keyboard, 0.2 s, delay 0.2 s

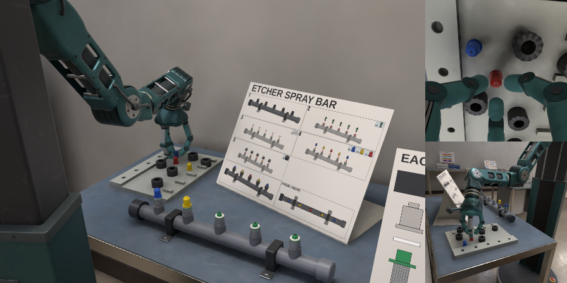R -147 504 1209, 0 100 -1, 52 -1 -85, 22, tips 0 -19 152, 17 10 152, -17 10 152. Base. Camera 556, -2 37 93, 100 6 0

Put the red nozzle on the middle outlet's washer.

> f5
